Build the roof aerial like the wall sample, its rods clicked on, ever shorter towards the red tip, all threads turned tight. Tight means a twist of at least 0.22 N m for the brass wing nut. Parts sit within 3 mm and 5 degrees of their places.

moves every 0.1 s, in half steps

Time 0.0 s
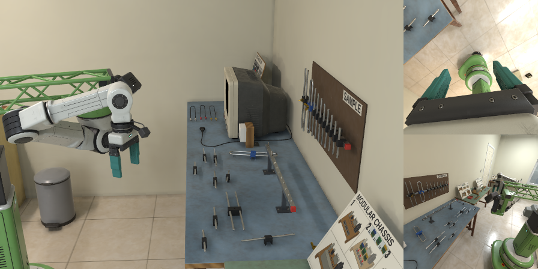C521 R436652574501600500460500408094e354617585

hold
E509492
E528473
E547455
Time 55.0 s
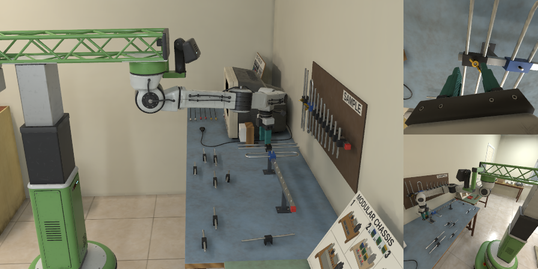C521 R573709767500600500535500406044e536634696

R463498519500474502500
R480498534500472502500
R499498539500472502500
R520498535500474500500
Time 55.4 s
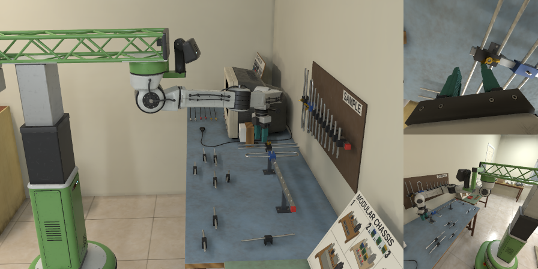C521 R570709772500600500551500414044e535634700

R535500526500474500500
R538500520502472500500
R534500496500472500500
R530500474500474498500
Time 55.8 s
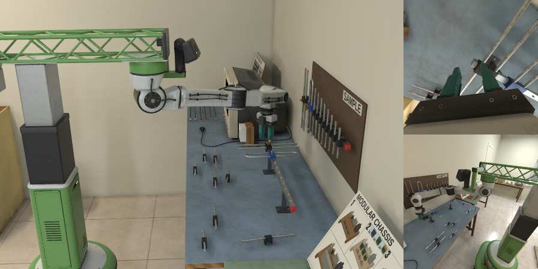C521 R577709775499600500569500427043e532635709

R513498459500474498500
R496498452500472498500
R479500449500472500500
R467500451500474500500
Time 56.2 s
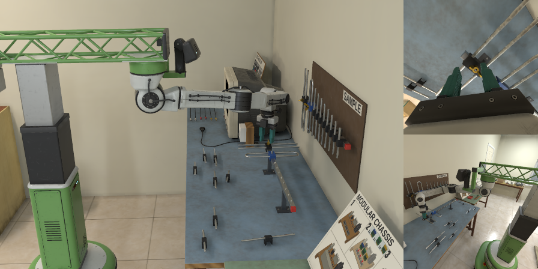C521 R575709766500600500582500442044e536634697

R460500466498474500500
R456498489498474500500
R462500513498474502500
R474500527500474502500
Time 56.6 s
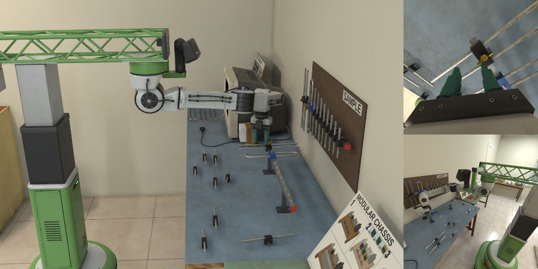C521 R568709764500600500591500459044e537633690

R490500538500472502500
R505498542500472500500
R519498539502474500500
R529498525502474500500
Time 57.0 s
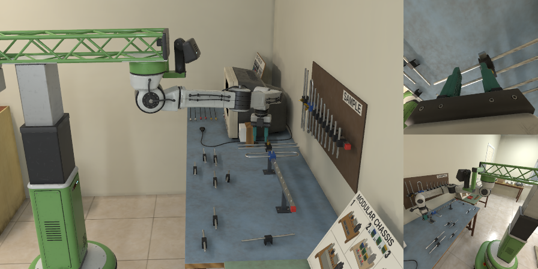C521 R570709772500600500597500478043e535634698

R535500500500474500500
R535500482500472500500
R528500461500472500500
R513500447500474498500
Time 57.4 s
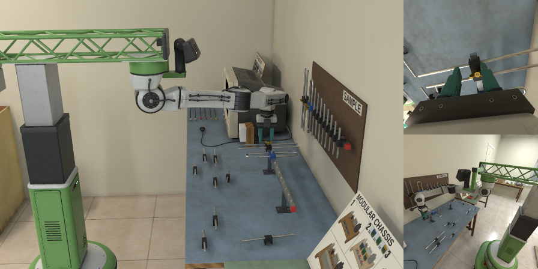C521 R576709768500600500600500498044e535634699

R500500441500474498500
R492500444500474500500
R477498461500474500500
R464498480498474500500
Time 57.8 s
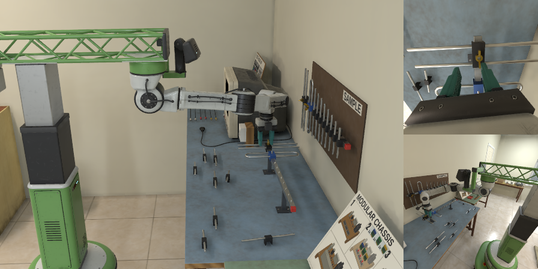C521 R573709758501600501598499517045e538633686

R462500505498474502500
R470500526500472502500
R476500539500472500500
R483500544500472500500
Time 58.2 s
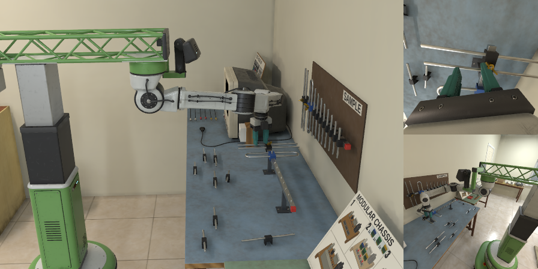C521 R567710763501600500593499537044e538633687

R505500540500474502500
R525500526500474502500
R536498508500472500500
R543498490502472498500
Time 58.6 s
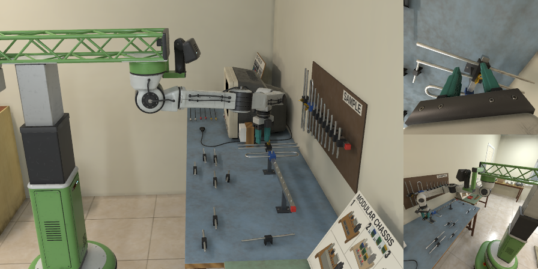C521 R572710767500600500584501554043e536634695

R543498470502474498500
R539500459500474500500
R526500451500474500500
R506500454500474500500
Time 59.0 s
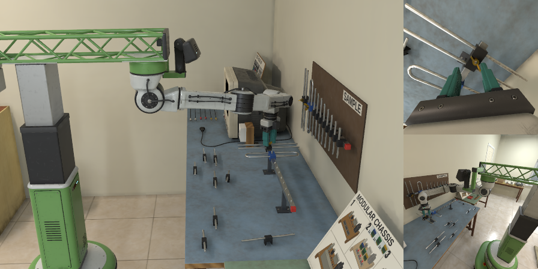C521 R579710759500600500572500570044e537634691

R487500462500474498500
R471500475500474500500
R461500495498472500500
R460498515498472500500
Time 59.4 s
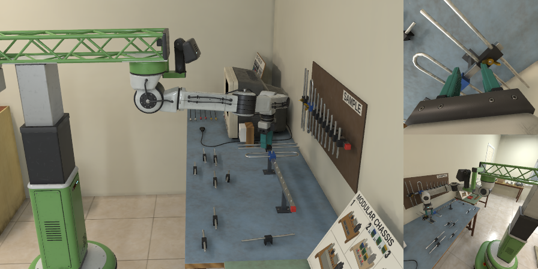C521 R573710755501600500557500582044e538633682

R464498529498472502500
R475498533500474502500
R498500535500474500500
R518500535500472500500
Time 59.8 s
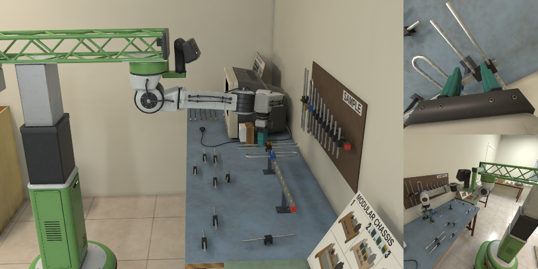C521 R571710761500600499540501592043e538633687

R536500522502472500500
R546500506502476500500
R537504504500486500500
R520510513500494500500
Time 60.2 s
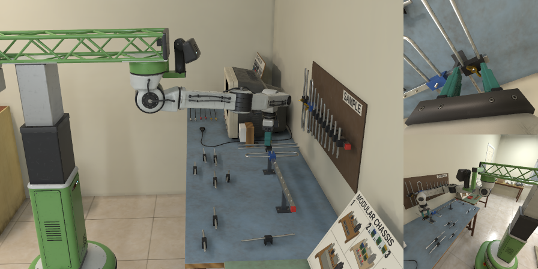C521 R578711764500600500526500597044e536634695

R504510511
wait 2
R500498500
hold
R500498500500500498463
